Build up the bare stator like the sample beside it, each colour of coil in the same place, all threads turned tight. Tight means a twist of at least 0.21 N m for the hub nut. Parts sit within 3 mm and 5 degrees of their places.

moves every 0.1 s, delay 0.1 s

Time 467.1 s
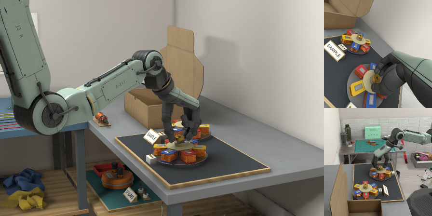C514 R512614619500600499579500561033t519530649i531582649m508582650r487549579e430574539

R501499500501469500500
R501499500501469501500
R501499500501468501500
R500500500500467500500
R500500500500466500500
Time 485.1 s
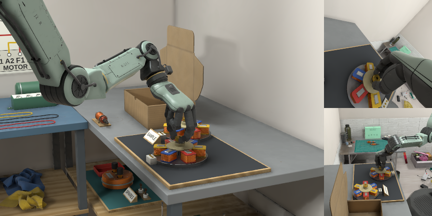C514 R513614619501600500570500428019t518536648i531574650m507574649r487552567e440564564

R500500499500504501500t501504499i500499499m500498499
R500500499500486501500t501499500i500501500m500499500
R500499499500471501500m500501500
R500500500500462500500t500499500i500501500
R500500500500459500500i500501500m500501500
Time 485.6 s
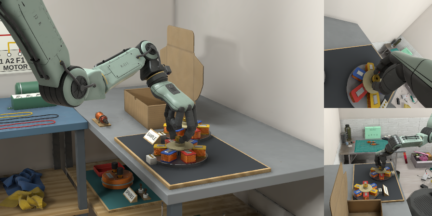C514 R513614619500600500581500442022t519534648i531576650m507575650r487552567e439564564

R500501499500459500500t500498500i500503500m500503500
R500501499501461500500t500495500i500506500m500507500r500498504
R499500499501463500500t501494500r500498506
R500500499501466500500t501497500m501504500r500499506
R500500500501468500500t501500500r500499507
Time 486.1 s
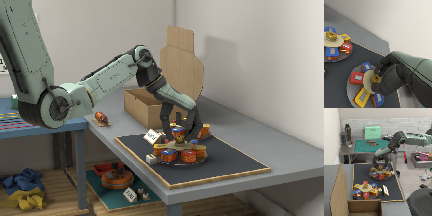C514 R513614619500600499598500518035t519528649i531582650m507582650r487550572e430573544

R500501500501468500500r500499506
R500501500501469500500r500498505
R500500500501470500500r500499503
R500500500501470501500
R500500500501469501500
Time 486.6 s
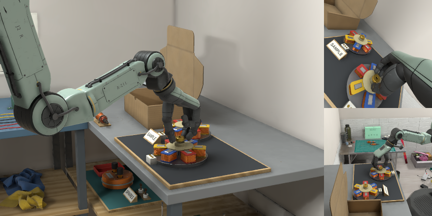C514 R513614619501600499576500566033t519530648i531582650m508582650r487548579e430574539

R500500500501469501500
R501500499500469500500
R501500499500468500500
R500500500500466501500
R500500500500464501500
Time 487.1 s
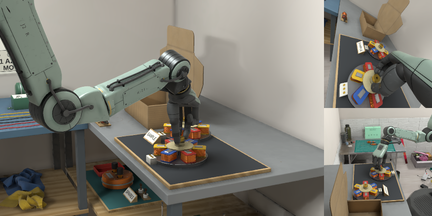C514 R513614619501600500525500597033t519530648i531582650m508582650r487548579e438572540

R501500500500463501500
R501500500500461501500
R500500500500459501500
R500500500499458501500
R500499500499458500500i500501500
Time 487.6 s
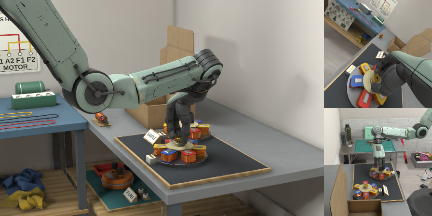C514 R513614619501600501453500588033t519530648i531582650m508582650r487548579e456563548

R500499501499459500500t500503500i500497500m500497500
R500499500499461501500t500507500i500494500m500493500
R500499500499465501500t500504500i500491500m500496500
R500499500500472500500t500504500i500496500m500495500
R499499500500481500500t500503500i500496500m500501500
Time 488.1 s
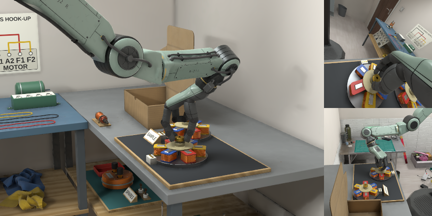C514 R513614619500600501405500531023t520534649i531576650m508577650r487548579e474543565

R500499500499491500500t500501500i499499500m500499500
Rt500507498i499496499m500497499r500500498
R500500500t501510497i499495498m500495498r500500496
R500500500500500500500
Rt501510498i499494499m500495499r500500496
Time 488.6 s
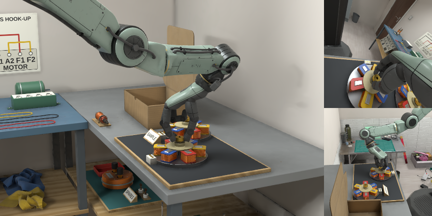C514 R513614619500600500403500523020t520536648i531575650m508576649r487549576e476540567

Rr500500497
R500499500500504500500r500500497
R500500500500512500500r500501497
R500500500500521500500
R500500500500529500500t501510497m499495498r500501497
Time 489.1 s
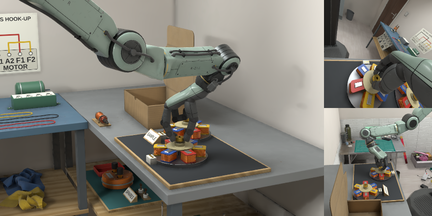C514 R513614619500600500408500539020t520536649i531575650m509576650r487549571e473545563

R500500500500535500500r500501497
R500500500500539499500
R500500500501541499500t501512497i499494498m500494498r500501498
R500500500501542500500t501513496i499493497r500502499
R500500500500542500500t501514496m500493497
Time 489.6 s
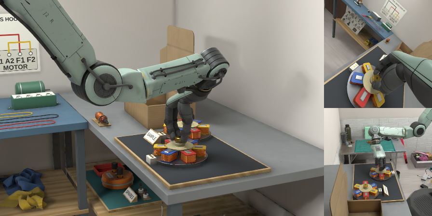C514 R513614619500600500459500591019t520536648i531575650m508575650r487551568e457563549

R500500500500541500500i499493498
R500500500500539499500
R500499500500536499500
R500500500500535500500
R500500500500534500500
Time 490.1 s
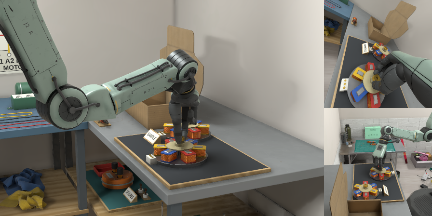C514 R513614619500600500523500597019t520537648i531575650m508575649r487552568e442571541

R500500500500532499500
R500500500500531499500
R500500500500531500500
R500500500500531500500
R500500500500530500500
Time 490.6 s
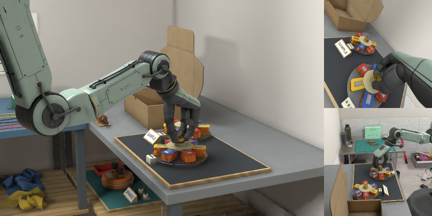C514 R512614619500600500575500566019t520537648i531575650m508575649r487552568e431574538

R500500500500530500500
R500500500499531500500
R500500500499532500500
R501500500499533500500
R501500500500534500500
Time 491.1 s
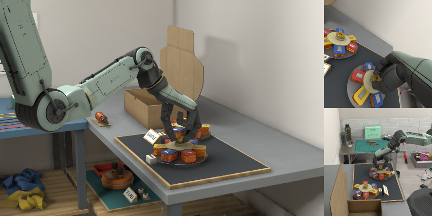C514 R512614619500600500600500506019t520537648i531574650m508575649r487552568e431573546

R500500500500536500500
R500500500499539500500
R501500500499541501500
R501500500499541501500t500514496m500494498
R500500500499536500500
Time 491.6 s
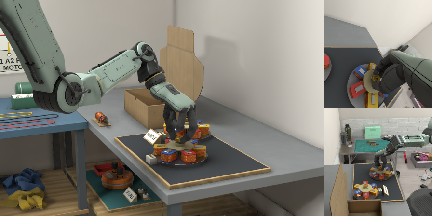C514 R513614619500600500582500443019t520536648i531574650m508575649r487552568e437567559

R500500499500528500500t500513496m500495498
R500499499500512501500t500506498i499497499m500497499
R500499499500493501500t501500500i500501500m500499500
R500500499500476500500t501500500m500501500
R499500499500464500500t500499500i500501500
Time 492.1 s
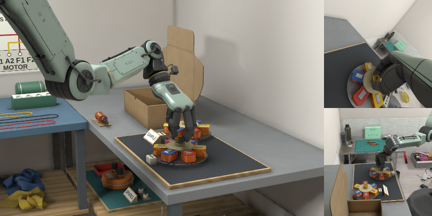C514 R513614619500600500568500427021t520535648i531575650m508575650r487552568e442561568

R499500500500459500500i500501500m500502500
R500500500501459500500t499499500i500502500m500502500
R500500500501460500500t500496500i500506500m500505500r500499501
R500500499501462499500t500495500i500506500r500498505
R500499500501464499500t500497500m500504500r500497508
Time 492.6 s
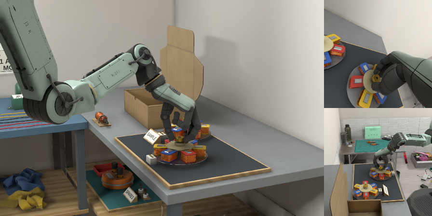C514 R512614619499600499600501492029t520532649i531580650m508580650r487552568e433571551

R500499500501466499500r500497508
R500500500501468500500r500499506
R500500500501469500500r500500504
R501499500501469500500r500500503
R501499499501469500500
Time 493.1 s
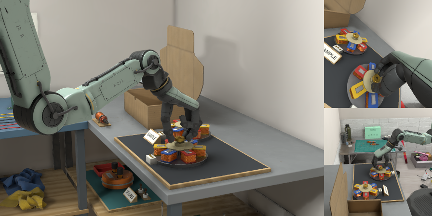C514 R512614619500600499585500552034t520530648i531583650m508582650r487549578e430574540

R501500500501470500500
R500500500501470500500
R500500500500469500500
R501499500500468500500
R501500500500467501500
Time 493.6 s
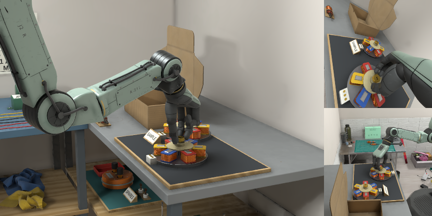C514 R513614619501600499542500591034t520530648i531583650m508582650r487548580e435573539

R501500500500465501500
R501500500500463501500
R500499500500462501500
R500499500500460501500
R501500500500458500500
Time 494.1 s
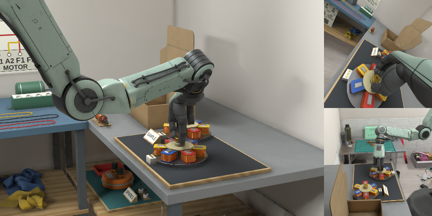C514 R513614619500600500466500594034t520530648i531583650m508582650r487548580e455564547

R501500500500458500500
R500500500499459501500t500502500i500497500m500498500
R500499500499460501500t500505500i500494500m500495500
R500499500499463500500
R500499500499470500500t500504500i500494500m500495500
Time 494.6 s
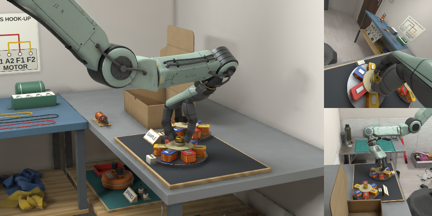C514 R513614619500600501413500550027t520533649i531579650m508579650r487548580e470551559

R499499501499477500500t500504500i500495500m500495500
R500499500500486500500t499500500
Rt500504499i499498499m500499499r500500499
Rt501510497i499495498m500497498r500500497
Rr500500496
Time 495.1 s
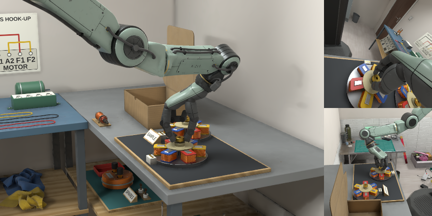C514 R513614619500600500403500523022t520535649i531575650m508576650r487548579e476540567

Rt501510497i499494498m500495498
Rr500500497
R500499500500504500500t501509498r500500497
R500499500500512500500r500500497
R500499499500522500500t501510498r500500497
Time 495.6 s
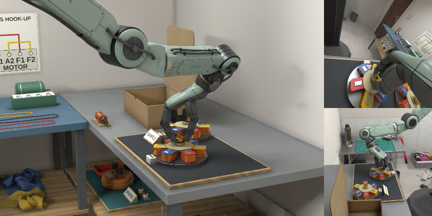C514 R513614619500600500404500528020t520536648i531575650m509576649r487548574e476541567

R500499500500531500500r500501497
R500499500500536500500
R500500500500539500500t502512497i499493498m499494498r500501497
R500500499500541499500t502513496
R500500499500542499500t502514496i499492498m499493498r500501498
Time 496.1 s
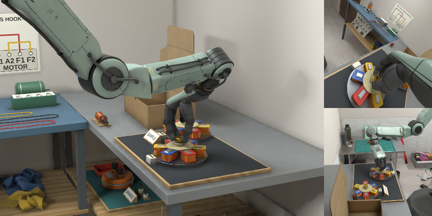C514 R513614619500600499439500579019t519536648i531575650m508575649r487550570e465556554

R500500500501542500500i498492498r500502498
R499499500501541500500m500494498
R499500500500538500500
R500500500500536500500
R500500500500535499500
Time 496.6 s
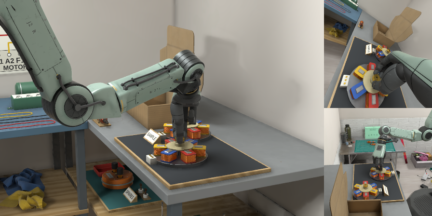C514 R513614619499600500511500599019t520537648i531575650m508575649r487552567e445569542

R499500500500534499500
R500500500500532500500
R500500501500531500500
R500500501500531500500
R500500500500530500500
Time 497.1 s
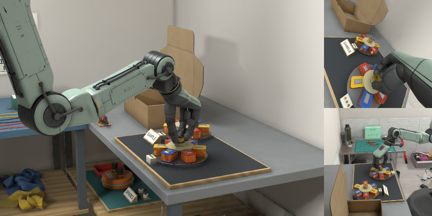C514 R513614619500600500568500574019t520536648i531575650m508575649r487552567e433574538

R500500500499530500500
R500500501499531500500
R500500501499531500500
R500500500500531500500
R500500500500533500500
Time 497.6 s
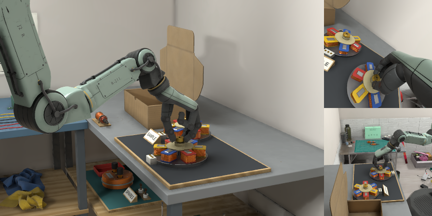C514 R513614619500600500597500524019t520536648i531575650m508575649r487552567e430574542

R500500500499535500500
R501500501499537500500
R501500500499539500500
R501500500499541501500
R501500500500542501500
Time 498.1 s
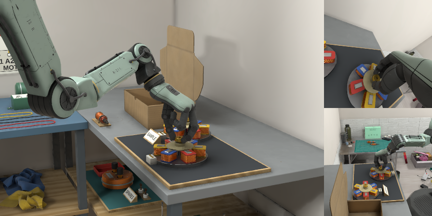C514 R512614619501600500590500456019t519536648i531574650m508574649r487552567e435569555

R501500500500536501500
R500500500499527501500t502513497i499493498m500496498
R500499499499509501500t501506499i500497499m500498499
R500499499500491501500t500499500i500501500m500499500
R500500499500475501500m500501500
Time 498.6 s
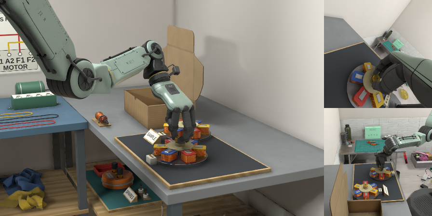C514 R513614619500600500563500422020t519535648i531574650m508575649r487552567e443560569

R500500500500463500500
R500500500500459500500t500500499i500501500m500502500
R500500499501459500500t500499500i500502500m500502500
R500501499501461500500t500495500i500507500m500506500r500499502
R500501499501463500500t500494500r500498506
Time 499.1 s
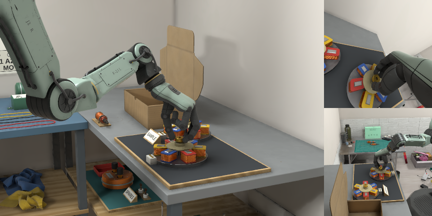C514 R513614619500600499598500480025t519533648i531577650m508577649r487552567e434570553

R500500500501465500500r500497508
R499500500501467500500t500499500r500498508
R499501500501468500500r500499506
R500501500501469500500t500502501r500500504
R501500500501469500500
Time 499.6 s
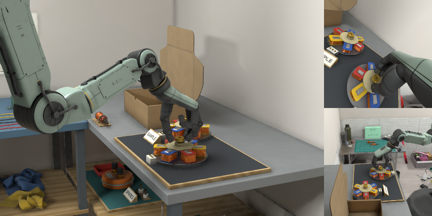C514 R512614619500600499590500543035t519529648i531583650m508582649r487548578e430574541

R500500499501470500500t500501500r500500502
R500500499501470500500r500500501
R500500500500469501500
R501500500500469501500
R501500500501468501500
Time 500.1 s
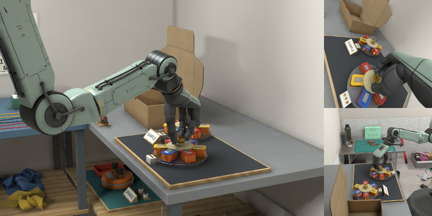C514 R513614619501600499551500586033t519530649i531583650m508582649r487548580e433574539

R500500500500467501500
R501500500500465500500
R501500500500463500500
R500500500500461501500
R500500500500460501500
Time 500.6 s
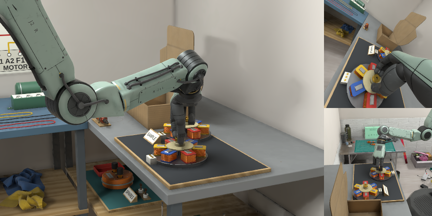C514 R513614619501600500487500599033t519530649i531583650m508582649r487548580e447569543

R501500500500459501500
R501499500499458501500
R500499500499458500500t500502500i500496499m500498500
R499499501499460500500t500504500i500494499m500496500
R499499500499464501500t500504500i500494500
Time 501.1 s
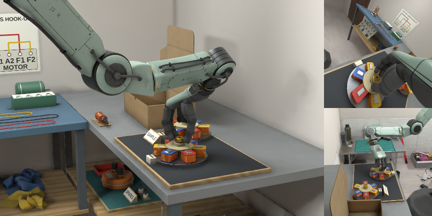C514 R513614619501600501421500561031t520531649i531581650m508581649r487548580e466554556

R500499500499470501500t500504500m500496500
R500499500500477500500t500504500i500496500m500496500
R500499500500487500500t500504500i500496500m500496500
Rt500499500i500499500m501500500
Rt500505498i499497499m500499499r500500499
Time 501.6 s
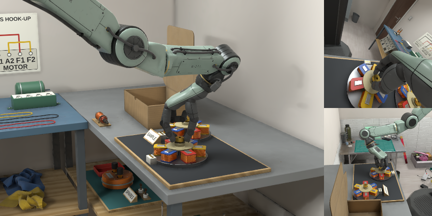C514 R513614619499600501403499522021t520535649i531575650m508576650r487548580e476540567

Rt501511497i499495498m500496498r500500496
R500500500500502499500t501515496i499494498m499494498
R500500500500509499500i499494498m500494498r500500496
R500501500500518500500t501514496i499493498m500493498r500500497
R500501500500528500500r500500497
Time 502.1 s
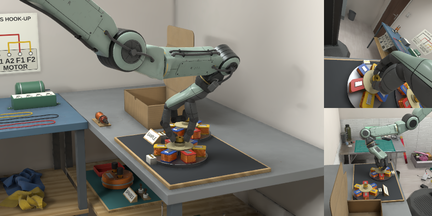C514 R513614619500600500405500532019t520537648i531574650m508575649r487549575e475542566

R500500500500534500500r500500497
R500501500500538500500r500501497
R500501500500541500500
R500501499501542500500r500501497
R500501500501542500500
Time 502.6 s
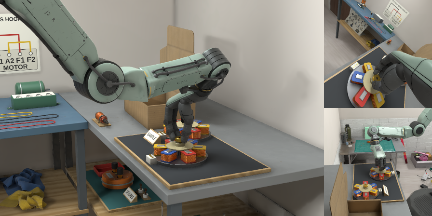C514 R513614619500600499447500585019t520537648i531574650m508575649r487549571e462558552

R500501500500542499500
R500501500500540499500r500501498
R500501500500537499500
R500501500500535500500
R500501500500534500500
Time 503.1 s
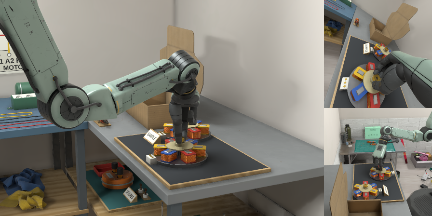C514 R513614619500600500519500598019t520537648i531574650m508575650r487551568e443570542

R500501500500533499500
R500501500500532499500
R500501500500531500500
R500501500500530500500
R500501500499530500500
